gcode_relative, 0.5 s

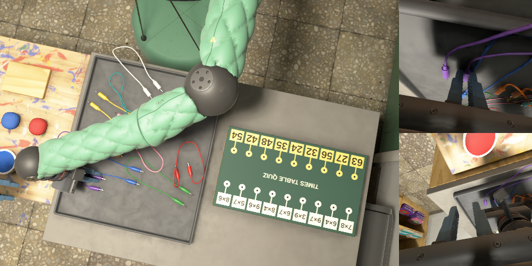R 832 -426 130, 15 51 -85, -96 29 0, 26. L 792 -232 22, 14 51 -85, -96 28 1, 10. Base. Camera 801 86 1137, -13 0 -99, -1 100 0

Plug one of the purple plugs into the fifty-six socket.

T1 G91 G1 X0.3 Y-0.3 Z-0.4
T2 G91 G1 X-0.5 Y0.0 Z6.1 A0.1 B0.0 C0.0 S0.3
